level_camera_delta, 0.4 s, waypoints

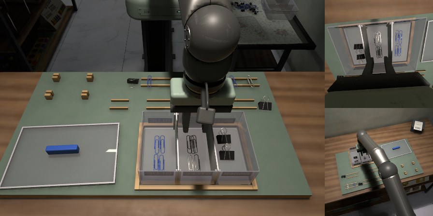R 68 419 298, 0 100 0, -100 0 0, 30. Camera 519, 0 77 64, 100 0 0

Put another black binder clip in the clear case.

R531468577500500500512
